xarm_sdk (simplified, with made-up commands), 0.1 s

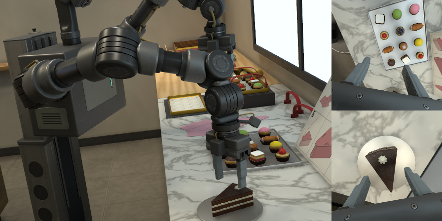R 635 -290 87, 0 0 -100, 85 -53 0, 71. L 530 80 282, 0 4 -100, 100 -8 0, 66. Base. Camera 913 -1332 584, -37 89 -27, 93 35 -11
right.set_servo_cartesian([635.4, -289.9, 86.9, 179.8, 0.1, 57.9])
right.set_gripper_position(546)
left.set_servo_cartesian([530.1, 79.6, 282.1, 180.0, -2.1, 85.3])
left.set_gripper_position(508)
base.move(0.0, 0.0, 0.0)

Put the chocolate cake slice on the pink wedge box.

right.set_servo_cartesian([634.1, -288.6, 60.9, 179.8, 0.2, 57.8])
right.set_gripper_position(504)
left.set_servo_cartesian([530.3, 79.8, 282.0, 180.0, -2.1, 85.4])
base.move(0.1, 0.0, 0.0)
